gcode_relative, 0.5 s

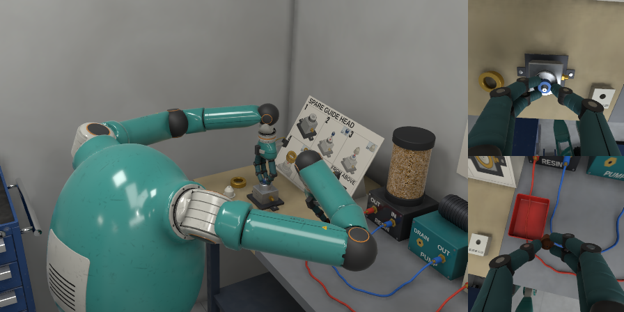R 450 -269 992, 42 -2 -91, -3 -100 1, 11, tips 0 -15 145, 12 14 146, -12 13 146. L 559 63 949, 3 1 -100, -30 -95 -2, 13, tips 0 16 145, 12 -16 147, -12 -13 146. Base. Camera -679 -1024 1868, 63 63 -45, 71 -70 1

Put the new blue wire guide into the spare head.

T1 G91 G1 X0.0 Y0.0 Z0.0 A0.0 B0.0 C0.0 S0.0
T2 G91 G1 X-1.1 Y0.3 Z12.5 A0.0 B0.0 C-0.2 S31.4
T2 M100 (thumb) 0.0 8.5 0.2
T2 M100 (index) 0.0 -8.6 0.3
T2 M100 (middle) 0.0 -10.3 0.3
